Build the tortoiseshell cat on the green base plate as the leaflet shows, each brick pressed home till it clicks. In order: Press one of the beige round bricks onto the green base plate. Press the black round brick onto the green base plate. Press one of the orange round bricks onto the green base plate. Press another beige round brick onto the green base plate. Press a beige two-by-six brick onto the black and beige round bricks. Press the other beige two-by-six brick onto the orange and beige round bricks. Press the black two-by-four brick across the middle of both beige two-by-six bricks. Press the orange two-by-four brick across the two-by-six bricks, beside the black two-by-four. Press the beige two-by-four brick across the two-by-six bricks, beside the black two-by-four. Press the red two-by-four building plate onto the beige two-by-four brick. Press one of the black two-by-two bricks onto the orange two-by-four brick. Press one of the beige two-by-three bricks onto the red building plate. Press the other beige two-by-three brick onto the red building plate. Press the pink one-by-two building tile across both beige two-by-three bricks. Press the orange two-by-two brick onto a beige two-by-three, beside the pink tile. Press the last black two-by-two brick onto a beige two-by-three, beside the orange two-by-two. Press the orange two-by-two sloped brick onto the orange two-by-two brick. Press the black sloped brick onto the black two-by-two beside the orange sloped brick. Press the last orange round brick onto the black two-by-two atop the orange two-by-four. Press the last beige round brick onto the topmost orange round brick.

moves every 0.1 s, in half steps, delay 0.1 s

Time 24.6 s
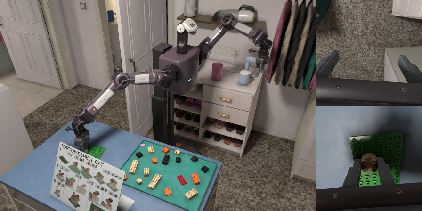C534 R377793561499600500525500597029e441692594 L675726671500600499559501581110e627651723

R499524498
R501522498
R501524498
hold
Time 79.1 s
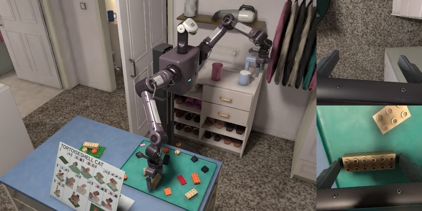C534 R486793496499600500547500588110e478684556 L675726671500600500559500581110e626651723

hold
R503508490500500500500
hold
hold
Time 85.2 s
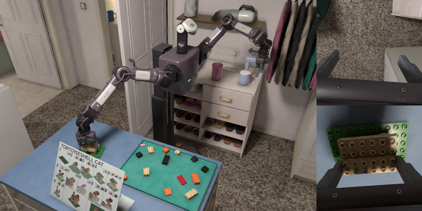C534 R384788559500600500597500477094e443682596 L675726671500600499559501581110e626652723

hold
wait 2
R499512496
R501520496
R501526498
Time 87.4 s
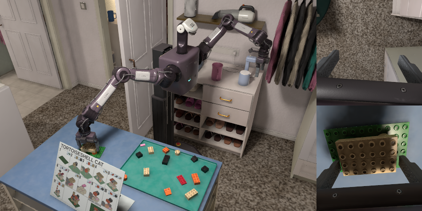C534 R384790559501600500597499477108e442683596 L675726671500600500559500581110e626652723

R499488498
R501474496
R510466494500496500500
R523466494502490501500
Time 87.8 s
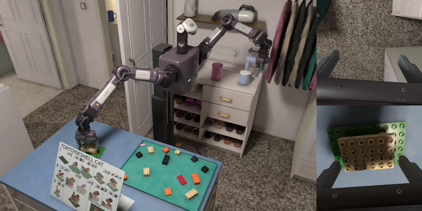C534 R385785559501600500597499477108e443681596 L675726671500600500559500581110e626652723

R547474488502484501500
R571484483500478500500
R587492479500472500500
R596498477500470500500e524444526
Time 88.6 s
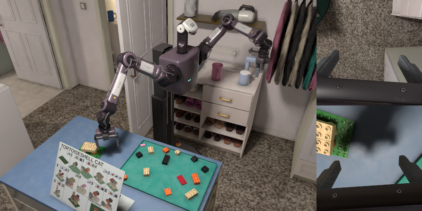C534 R419779552500600500599500517108e452663599 L675726671500600500559500581110e626651723

R587506479500466500500
R587506481501466498500
R585506480501466498500
R585506480500464500500
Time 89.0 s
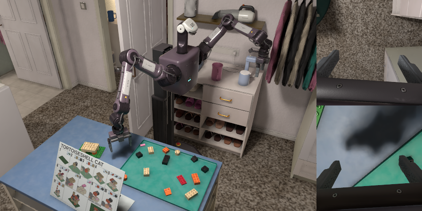C534 R441780548501600500589499545108e457658596 L675726671500600500559500581110e626651723

R585504480500464500500
R585504478500466500500
R587506479500466500500
R587506479501466498500
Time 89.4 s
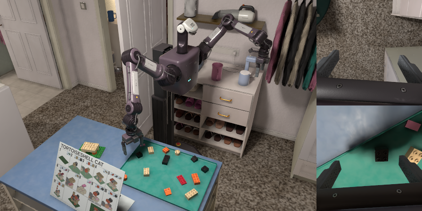C534 R460780544500600500574500567108e461656592 L675726671500600500559500581110e626651723

R590506478501466498500
R594506477500466500500
R595506479500466500500
R596508477500468500500
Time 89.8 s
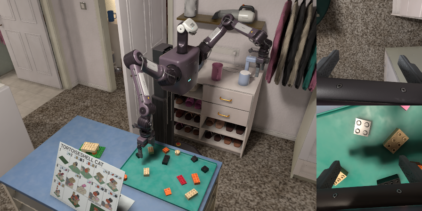C534 R481781540500600500554500584108e464658585 L675726671500600500559500581110e626651723

R590510478500472500500e518498480
R580514481500474500500
R565518483500480500500
R550520485500486500500
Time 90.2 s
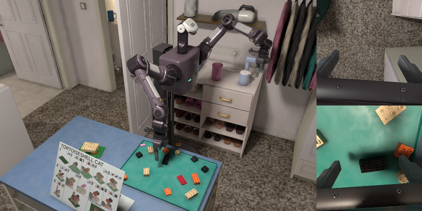C534 R497782537500600500537500593108e468660578 L675726671500600500559500581110e626651723

R532520488501492498500
R514520494
R505514495500498500500
hold
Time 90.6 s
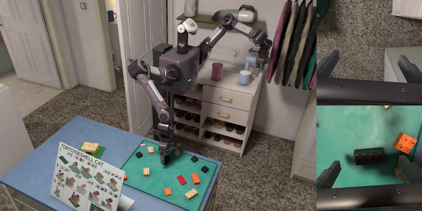C534 R503786536501600501533499594108e469665573 L675726671500600500559500581110e626651723

hold
hold
hold
R504504495
R504504493
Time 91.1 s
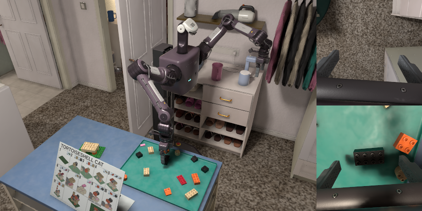C534 R503786536500600500532500595108e469665572 L675726671500600499559501581110e626651723

hold
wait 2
R501506496500500500470
R501510496
R501512496
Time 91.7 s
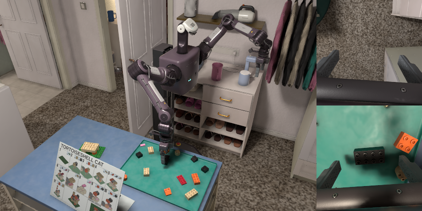C534 R503786536500600500532500595108e469666572 L675726671500600500559500581110e626651723

R501510496
R501510496
R501512496
R501512496
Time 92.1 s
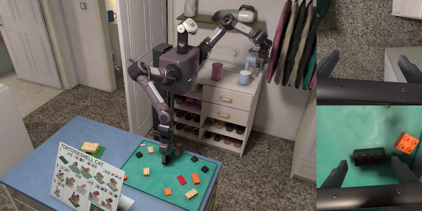C534 R503788536500600500532500595078e469667571 L675726671500600500559501581110e626651723

R501512496
R501522496
R501532496
R502528494
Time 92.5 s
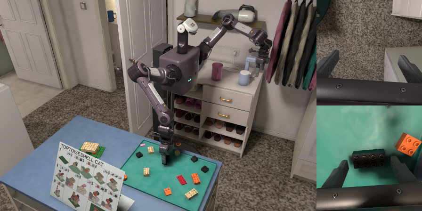C534 R503791536500600500532500595078e469668570 L675726671500600499559501581110e626651723

R502520494
hold
R501506496
hold
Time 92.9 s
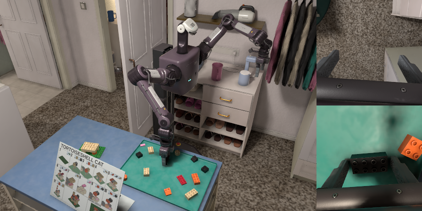C534 R503795536500600500532500595078e469671568 L675726671500600500559501581110e626651723

R501504496
R501504496499500502460
R501504496499500502460
R501504496500500500460
hold
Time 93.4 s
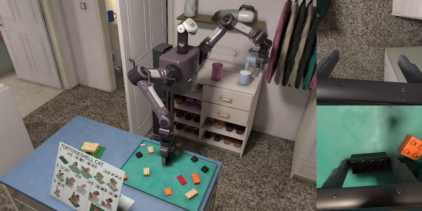C534 R503795536500600500533500595078e469671568 L675726671500600500559501581110e626651723

hold
R502504494500500500460
R501502496500500500490
R495490496500500500490
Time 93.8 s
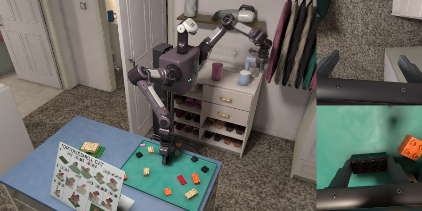C534 R503795536500600500533500595062e469671568 L675726671500600500559501581110e626651723

R484476499500498500490
R461470506
R438470512
R417476516502498501500
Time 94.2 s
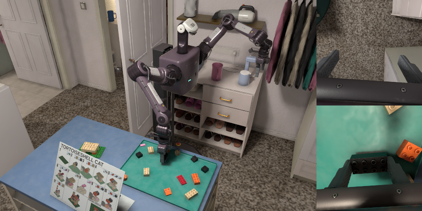C534 R497789537500600499532501595062e468663576 L675726671500600500559500581110e626651723

R403482518
R399488517500498500500
R397492519500498500500e498458558
R397492519
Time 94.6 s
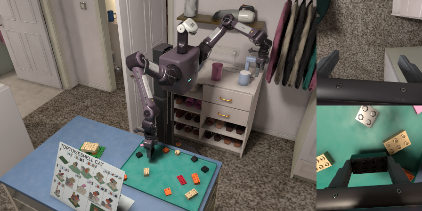C534 R475784542500600500531500595062e466656585 L675726671500600499559501581110e626651723

R397492519499496502500
R399492519
R397492519
R397492519502498501500
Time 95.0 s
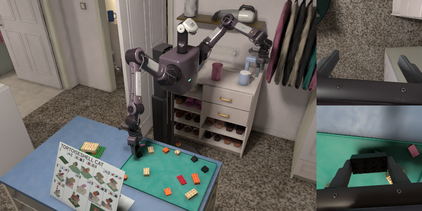C534 R455782547500600499529501596062e465653590 L675726671500600500559501581110e626651723

R395492518502496501500
R397492519
R396492520499498502500
R396492520499498502500
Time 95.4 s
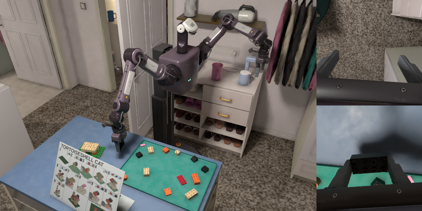C534 R430779552500600500527500596062e462655593 L675726671500600499559501581110e626651723

R396492520500498500500
R396492520500498500500
R397492519499498502500
R403498518501498502500
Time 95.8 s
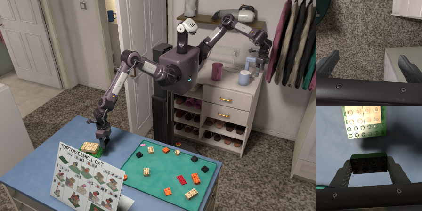C534 R409777557500600500525500597062e458659593 L675726671500600499559501581110e626651723

R412502517502498501500
R428512513500498500500
R443518509
R465522505
